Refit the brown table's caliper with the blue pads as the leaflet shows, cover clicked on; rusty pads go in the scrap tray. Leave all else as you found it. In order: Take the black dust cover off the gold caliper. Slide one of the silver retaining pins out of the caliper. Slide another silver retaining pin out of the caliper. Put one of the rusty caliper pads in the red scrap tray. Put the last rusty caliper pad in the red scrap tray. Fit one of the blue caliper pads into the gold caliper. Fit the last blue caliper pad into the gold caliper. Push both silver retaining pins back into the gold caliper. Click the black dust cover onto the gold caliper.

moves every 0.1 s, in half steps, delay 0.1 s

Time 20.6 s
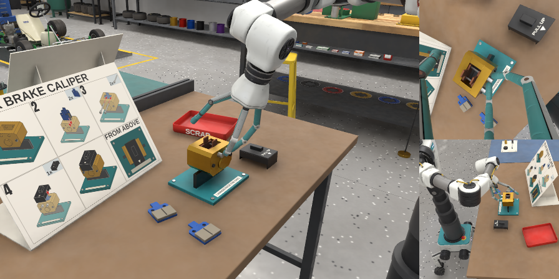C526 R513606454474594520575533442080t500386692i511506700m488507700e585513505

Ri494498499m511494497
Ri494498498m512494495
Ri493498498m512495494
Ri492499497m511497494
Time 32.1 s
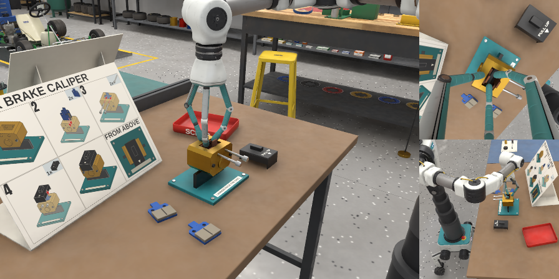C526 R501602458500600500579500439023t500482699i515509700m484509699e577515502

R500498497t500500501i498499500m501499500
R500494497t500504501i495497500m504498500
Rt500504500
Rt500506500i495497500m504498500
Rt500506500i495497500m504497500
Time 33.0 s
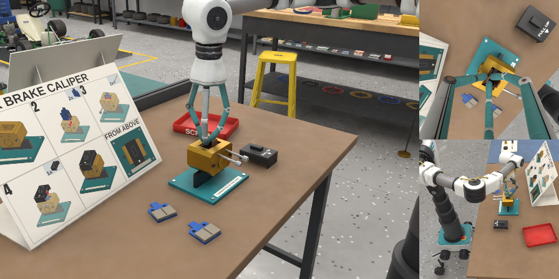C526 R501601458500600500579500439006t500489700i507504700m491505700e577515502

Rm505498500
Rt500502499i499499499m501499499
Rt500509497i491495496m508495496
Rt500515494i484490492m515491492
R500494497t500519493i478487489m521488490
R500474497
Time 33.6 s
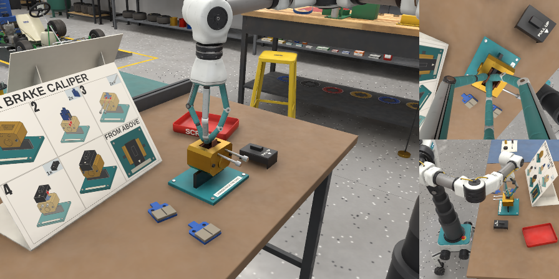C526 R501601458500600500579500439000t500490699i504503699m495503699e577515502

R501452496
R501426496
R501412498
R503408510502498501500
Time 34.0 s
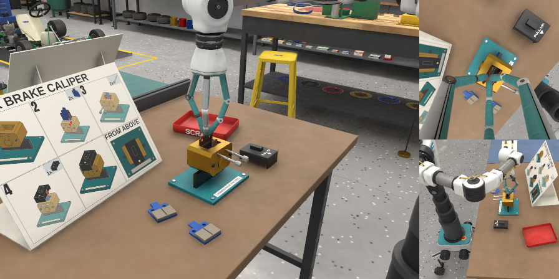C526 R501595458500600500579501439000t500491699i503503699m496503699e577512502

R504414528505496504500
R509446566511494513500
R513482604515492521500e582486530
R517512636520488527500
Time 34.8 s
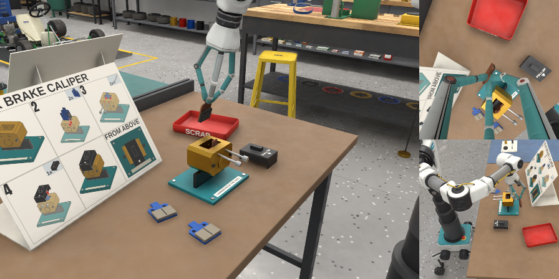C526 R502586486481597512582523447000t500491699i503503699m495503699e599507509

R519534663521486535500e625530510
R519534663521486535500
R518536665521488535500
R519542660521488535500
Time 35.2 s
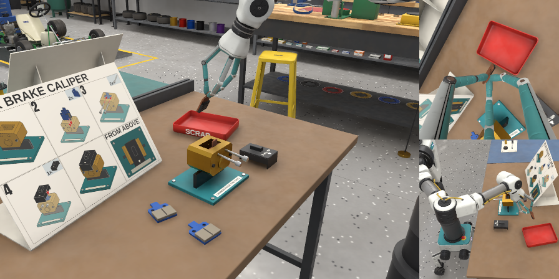C526 R503592517459589521579546458000t500491699i503503699m495503699e618512512

R517550649520488534500
R515564615514490528500
R510580577510494520500
R506594539
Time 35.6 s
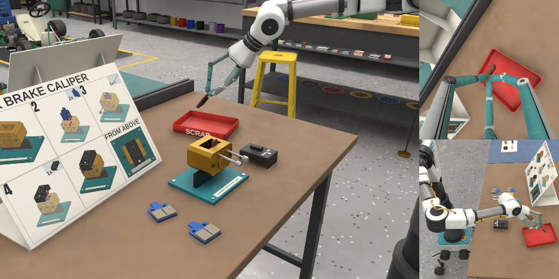C526 R504600540444579525572562468000t500491699i503503699m495503699e630518511

R504600515e483534500
R508588499504500505500
R514572491506500509500
R522554487506500512500
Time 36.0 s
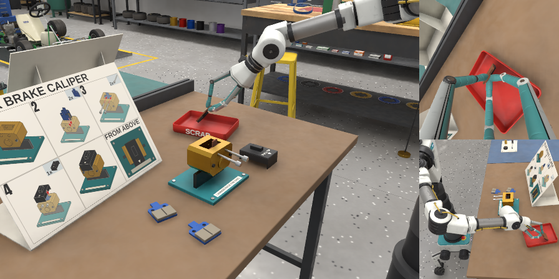C526 R505616544441576526570565470000t500491699i503503699m495503699e629524511

R527544483505500514500
R521528485
Rm519488490
R503504492502500501500
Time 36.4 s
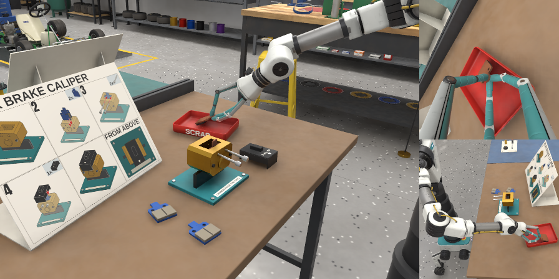C526 R508622543436571528565570472000t500492699i503504700m495504699e632526510

Rt500515494
hold
hold
hold
R501498496t500513495i483488490m517489491
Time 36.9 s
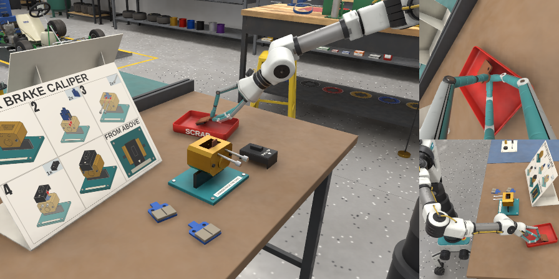C526 R508622542435571528565571472000t500492698i503504700m495504699e632527510

R501494496t500504498i494495495m506495496
R504478495498500496500t500493500i508503499m493503499
R509460492496500492500t500490501i512505500m489505500
R512438491493500485500t500490502i512505501
R509422492491500478500
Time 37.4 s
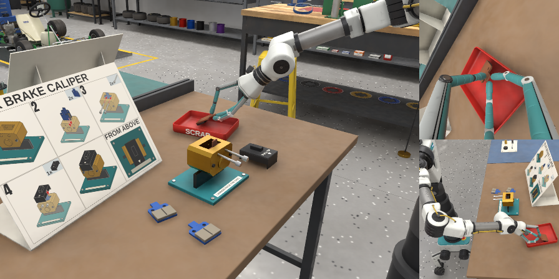C526 R509619542437573528567569471017t500484699i512507699m488507699e633526510

R497394498487500471500t500499501m498501501
R487372498483500463500t500501500e456450510
R478358479480502456500
R475362449477504453500
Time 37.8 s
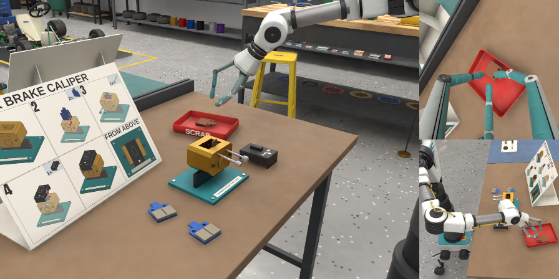C526 R510604542450584522577555466024t500481700i516509699m484509700e632520511

R478396405481508459500
R482434365485510467500
R490466338487512473500
R491478330489514477500e435476497
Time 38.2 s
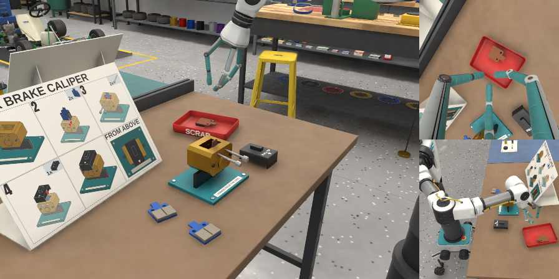C526 R508589527470594515585533459024t500482700i516509699m484509700e619511512

R491484327488514479500e428476494
R489486326488514479500
R490486324488514479500
R492488325488514479500
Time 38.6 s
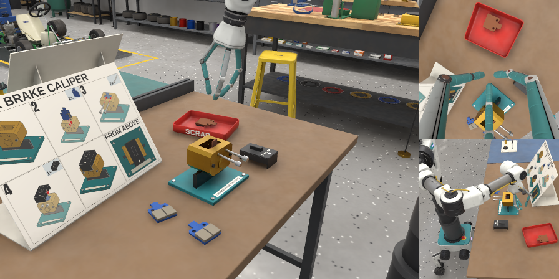C526 R507587499482598511584521450024t500482700i516509699m484509700e608507511

R492486325487514481500
R492490328487514481500
R492504338487512481500
R493524354487512483500e409506468
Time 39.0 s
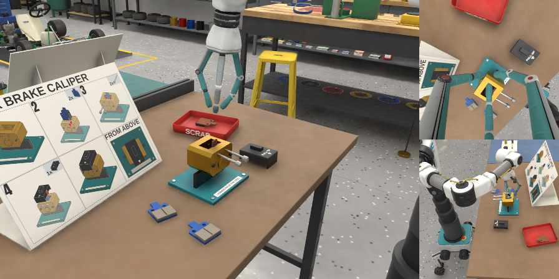C526 R506586471493600505582508443024t500482700i516509699m484509700e592506507

R495544395491508488500e439516478
R498552439
R500540473497502498500
R503524490
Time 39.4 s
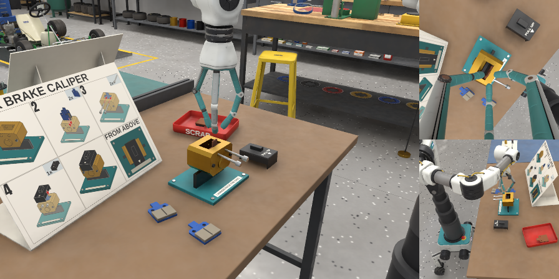C526 R506592455500600501579501439024t500482700i516509699m484509700e580507503

hold
hold
hold
hold
R500512497
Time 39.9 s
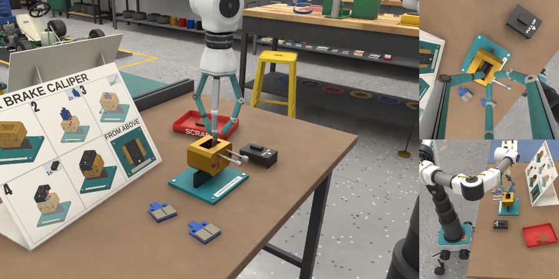C526 R506594454500600500579500439024t500482700i516509699m484509700e579509503

R500524497
R500534497
R501534496
R502524497
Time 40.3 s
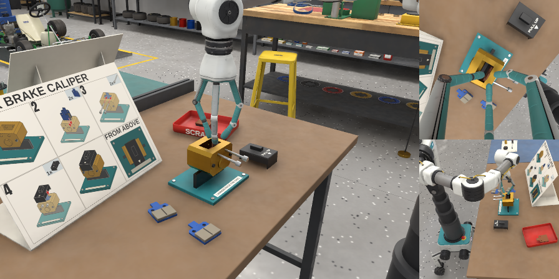C526 R506598454500600500579500439024t500482700i516509699m484509700e579510502

hold
R501504498
hold
hold
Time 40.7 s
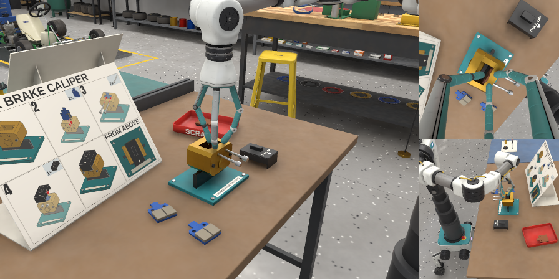C526 R506601454500600500579500439024t500482700i516509699m484509700e579512502

hold
Rt500505500i496498500m505497500
hold
Rt500505500i496498500m505497500
Rt500505500i496498500m505497500
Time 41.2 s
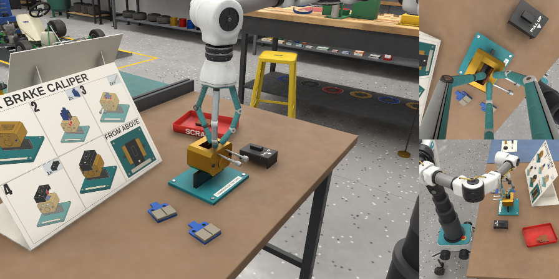C526 R506601454500600500579500439016t500486700i513508699m488507700e579512502

Rt500505500i496498500m505497500
Rt500505500i496498500m505497500
Rt500501500i496498500m505497500
Ri496498500m500499499
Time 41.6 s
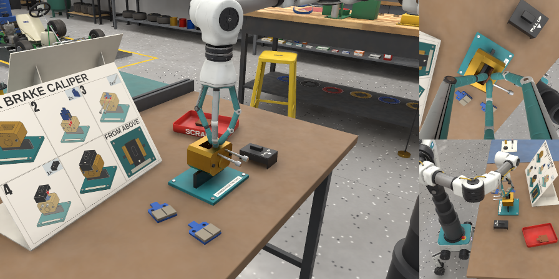C526 R506601454500600500579500439006t500490700i509505699m493505700e579512502

Ri496497500
Ri496497500
Rt500502499i499499500m501499500
Rt500508497i493495496m508495497
Rt500515494i485491492m516491493
Rt500518493i480488489m520488490
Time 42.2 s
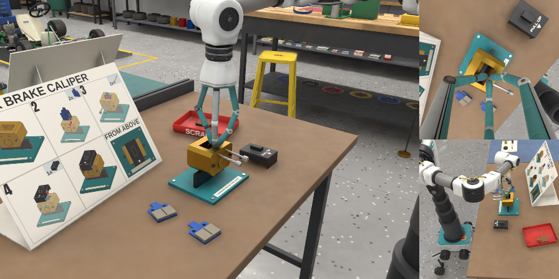C526 R506601454500600500579500439004t500489700i505504700m493504699e579512502

R501486496i481488490
R501466496m519488491
R501442496
R501422496
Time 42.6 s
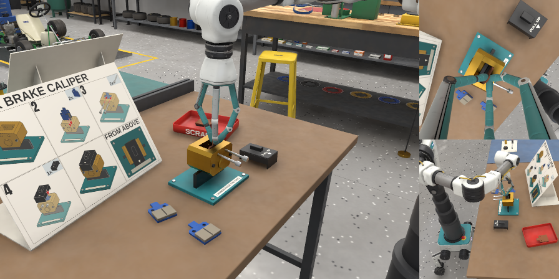C526 R506599454500600500579500439000t500492699i504503699m496503699e579512502

R502410501
R501408508502498501500
R500426534504496508500
R498460570511494515500
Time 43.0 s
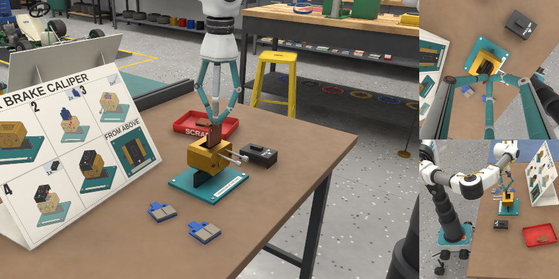C526 R506587455500600500579501439000t500492699i504503699m496503699e580506503

R498494608518490523500e580492529
R496518634523488529500e598504532
R497530646525486533500e611514532
R498536652524486535500e616526528
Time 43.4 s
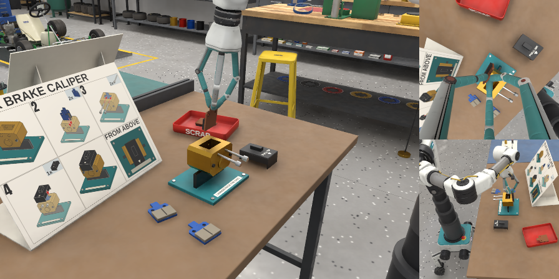C526 R504584473486599509582516445000t500492699i504503699m496503699e591504507

R496536654523486537500e619530523
R498538655523484537500e613532516
R497536656523484537500
R497538656524486538500
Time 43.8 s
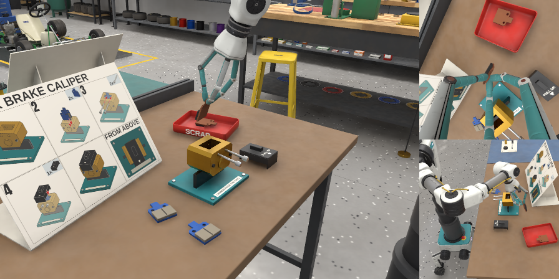C526 R502590499466592518580539454000t500492699i504503699m496503699e608508511

R496542651522486538500
R498550638518488536500
R500562612516490529500
R500578577510492520500
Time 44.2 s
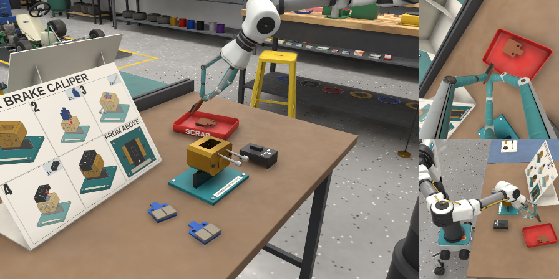C526 R500596520449583524575556464000t500492699i504503699m496503699e622514512

R499590542506496512500e497536498
R500596517e484534498
R504590501504500505500e487532498
R513576492504500508500e500530497
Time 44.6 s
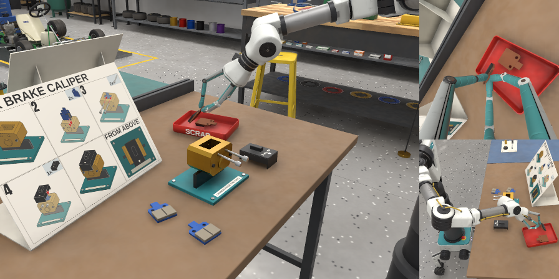C526 R499612531442577525571564469000t500492699i504503699m496503699e624520511

R519558487505500511500
R523544485505500514500
R522532484506500512500
R515520489
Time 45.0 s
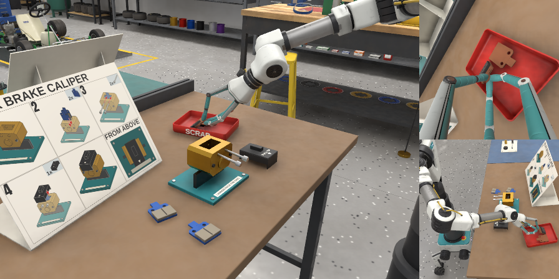C526 R502621530437573527567568471000t500492699i504504699m496504699e625524511

hold
hold
hold
hold
hold
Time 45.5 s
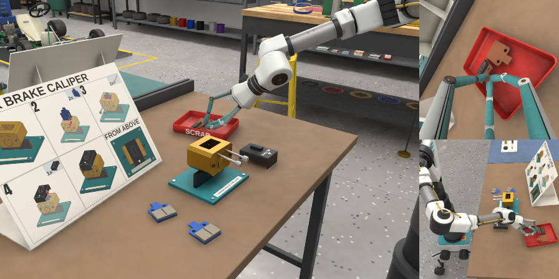C526 R503623530435571528565571472000t500492698i504504699m496504699e627526510

R501494496t500510497i489491494m512491494
R505480494498500496500t500499499i501498498m500499498
R509462492496500492500t500492501i509503501m491503501
R513448489494500488500t500491501i511504501m490504501
R513444489494500488500t500492501i511505501m491504501
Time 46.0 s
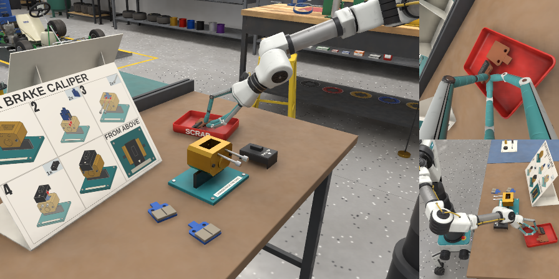C526 R503621529437572528566569471005t500489698i506505698m494505698e628525510

R510460493495500489500t500498500i504502500m496502500
R506478495m499500500
hold
hold
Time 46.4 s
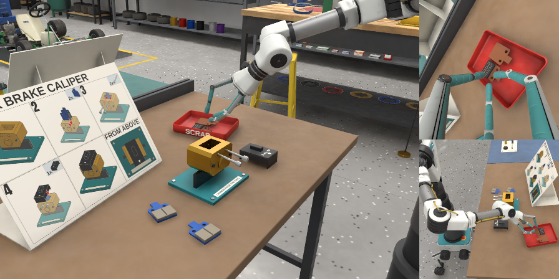C526 R505615528441576526570565469022t500483699i515509699m485508699e629521511

R501496496m501500500
Ri499500500
R500486497500500497500t500494500i505503500m495503500
R498468499496500492500t500488500i510506500m490506500
R493436502491500481500t500484500i514508500m485508500e482468504
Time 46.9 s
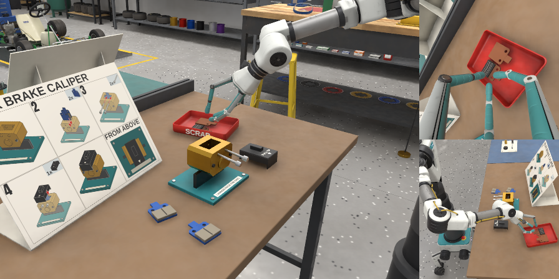C526 R505614528441577526571564469023t500482699i515509699m485509700e629521511

R488402503486500468500t500483500i515509500m484509500
R480382483481502459500t500487500i512507500m488507500
R469384448479506455500
R458406405479510457500m497502500
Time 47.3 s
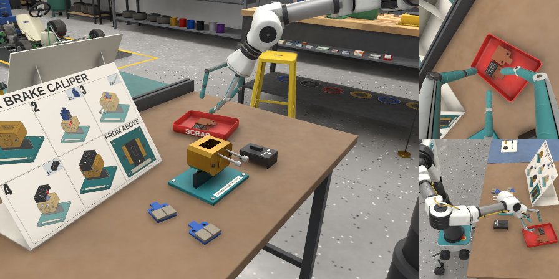C526 R505603529453586521578552465063t500462699i533519699m467519700e624515511

R449436373482514464500
R446460354484518468500e370468484
R443474344486520472500e371472477
R444478343486520475500e365474468
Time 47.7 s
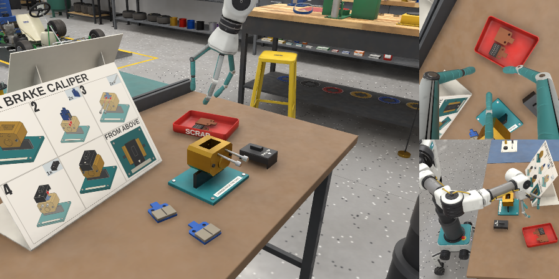C526 R500592514471595514584532457069t500459699i535521699m465520700e606508510

R444482343486520475500e370486461
R444482343485520477500e374492455
R446484341484520478500e375500448
R446490341485522479500e379504441
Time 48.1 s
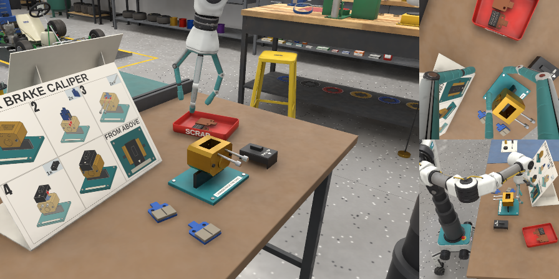C526 R491589486488599508582514444070t500459699i535521699m464520700e584505504

R448498341487522483500e387504437
R450510342491524488500e394512435
R452520343494526495500e405514433
R456542346497528498500
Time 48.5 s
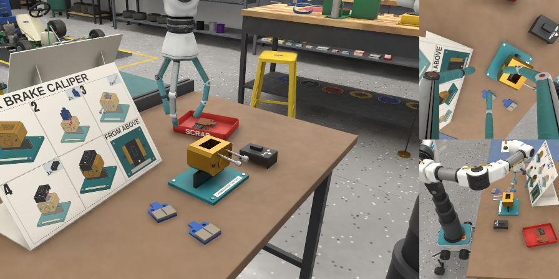C526 R483588461499600501575502434070t500459699i535521699m464520700e565505494

R458562358499528502500
R466592374500526500500
R471612397499524502500
R480614426499520502500
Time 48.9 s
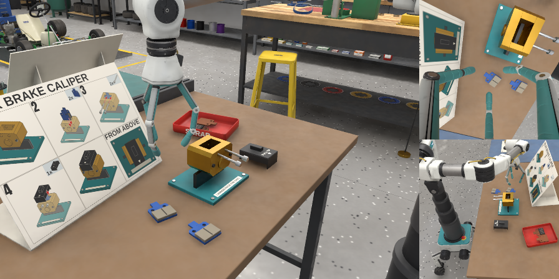C526 R476597437500600500564500423070t500459699i535521699m464520700e551509483

R488596449499514502500
R494566468
R497536483502504501500
hold
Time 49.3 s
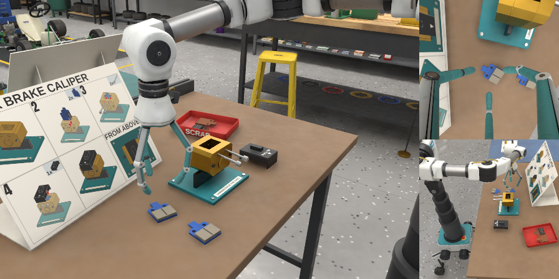C526 R474614427500600500557500418070t500459699i535521699m464520700e545519476

hold
hold
hold
R501514498e502520504
